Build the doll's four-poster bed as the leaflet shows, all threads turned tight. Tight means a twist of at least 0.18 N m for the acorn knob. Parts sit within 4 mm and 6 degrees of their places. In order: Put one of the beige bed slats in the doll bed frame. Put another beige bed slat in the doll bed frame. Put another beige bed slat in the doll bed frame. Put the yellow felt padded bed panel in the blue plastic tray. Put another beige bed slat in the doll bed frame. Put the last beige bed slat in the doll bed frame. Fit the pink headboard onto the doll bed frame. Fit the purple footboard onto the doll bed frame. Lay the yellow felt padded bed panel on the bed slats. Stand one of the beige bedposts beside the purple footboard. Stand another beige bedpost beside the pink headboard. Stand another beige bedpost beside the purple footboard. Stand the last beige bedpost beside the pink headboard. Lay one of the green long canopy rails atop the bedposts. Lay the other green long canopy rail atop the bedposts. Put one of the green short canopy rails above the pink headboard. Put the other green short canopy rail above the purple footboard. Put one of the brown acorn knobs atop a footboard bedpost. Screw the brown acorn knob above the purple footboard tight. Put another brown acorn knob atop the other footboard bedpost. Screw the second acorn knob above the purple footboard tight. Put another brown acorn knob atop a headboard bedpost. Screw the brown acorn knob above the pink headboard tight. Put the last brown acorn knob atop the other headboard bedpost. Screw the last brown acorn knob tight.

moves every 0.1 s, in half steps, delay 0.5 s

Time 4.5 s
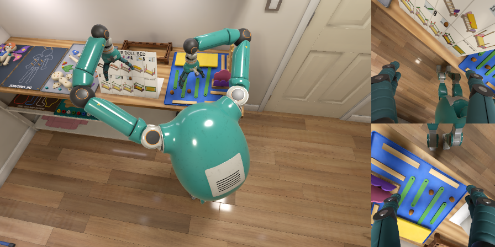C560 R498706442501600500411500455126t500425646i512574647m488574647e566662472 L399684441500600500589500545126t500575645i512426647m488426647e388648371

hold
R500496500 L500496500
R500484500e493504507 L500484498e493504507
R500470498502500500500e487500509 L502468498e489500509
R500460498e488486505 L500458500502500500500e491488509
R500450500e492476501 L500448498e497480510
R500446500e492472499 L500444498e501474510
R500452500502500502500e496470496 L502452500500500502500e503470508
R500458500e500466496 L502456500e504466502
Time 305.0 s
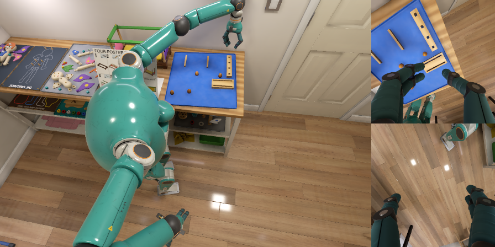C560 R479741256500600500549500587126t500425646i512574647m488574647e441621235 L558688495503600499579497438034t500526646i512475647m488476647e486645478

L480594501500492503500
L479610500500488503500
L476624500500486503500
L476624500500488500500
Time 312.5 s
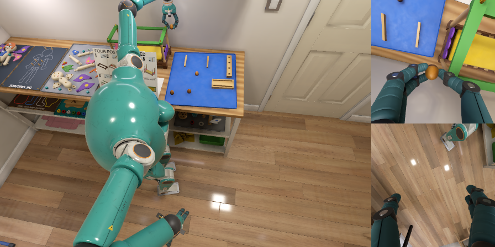C560 R479741256500600500549500587126t500425646i512574647m488574647e441621235 L461692562500600500402500481016t500517645i512482646m488484646e418633500

hold
hold
hold
hold
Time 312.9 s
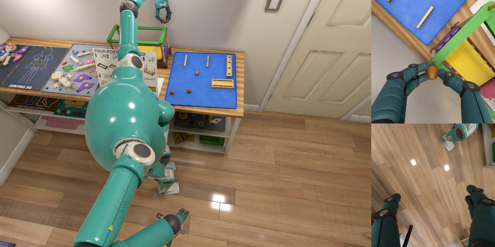C560 R479741256500600500549500587126t500425646i512574647m488574647e441621235 L451690569500600500419500442016t500517645i512482646m488484646e420635501

L505502491
L509504481
L508506483499500499500
L505508488t500481492i500518493
hold
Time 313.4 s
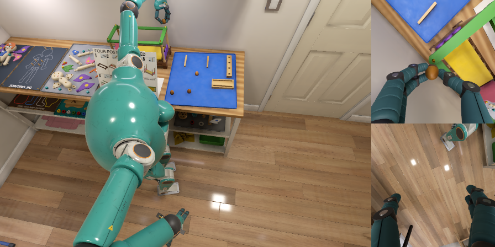C560 R479741256500600500549500587126t500425646i512574647m488574647e441621235 L450691569499600500420500439016t500517645i512482646m488484646e420636501

hold
hold
hold
L500502500
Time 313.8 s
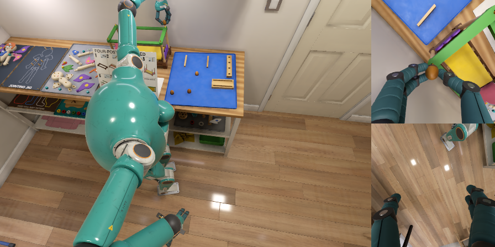C560 R479741256500600500549500587126t500425646i512574647m488574647e441621235 L452692566500600500420500440016t500517645i512482646m488484646e417633500

L500508500
L500510500
L500510500
L500510500
L500510500
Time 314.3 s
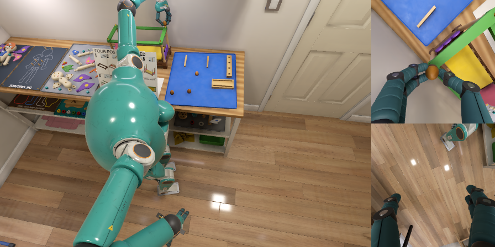C560 R479741256500600500549500587126t500425646i512574647m488574647e441621235 L452692566500600500420500440016t500517645i512483646m488484646e417633500

L500508500
hold
L500500500
hold
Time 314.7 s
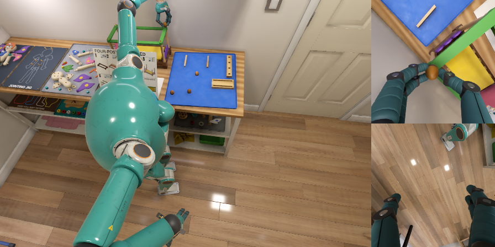C560 R479741256500600500549500587126t500425646i512574647m488574647e441621235 L452694566500600500420500440016t500517645i512483646m488484646e417633500

hold
hold
hold
hold
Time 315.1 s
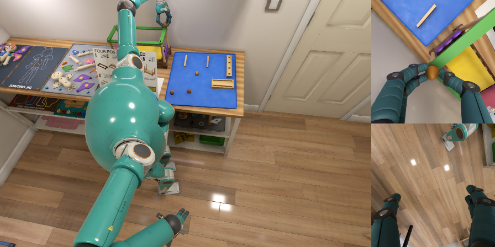C560 R479741256500600500549500587126t500425646i512574647m488574647e441621235 L452695566500600500420500440016t500517645i512483646m488484646e417633500

L499500501500522500500t500482493i500516494m500514495
L499500501501548501500t500485495i500513495m500511496
L500502500501580501500t500488496i500512496m500510497
L500502500500604500500t500490496i500510496m500508497
L500502503500614500500t500491497i500508497m500506498
L500502503500616500500t500493498i500507498m500505499
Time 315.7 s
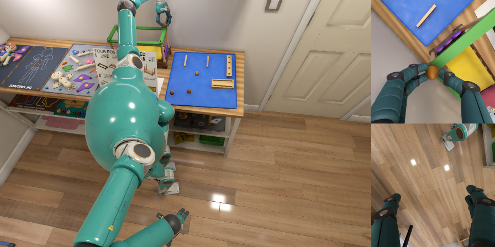C560 R479741256500600500549500587126t500425646i512574647m488574647e441621235 L452695566500600500417500445016t500517645i512483646m488485646e417633500

L501502501500618500500t500494498m500504499
L501502501501618499500i500506498
L501502501501618499500t500494498
L501502501500618500500t500495498i500505498m500503499
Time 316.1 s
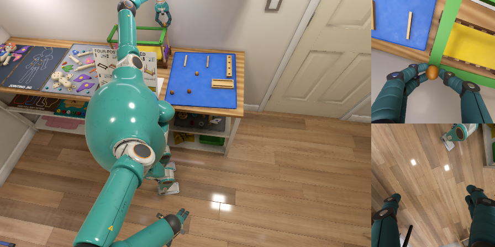C560 R479741256500600500549500587126t500425646i512574647m488574647e441621235 L452695566500600500401500512017t500518646i512483646m488484646e417633500

L503502500500616500500t500496499i500504499
L503502500501616499500m500502499
L501500499501618499500t500494498i500505499m500503499
L501500499500618500500t500492497i500506498m500504499
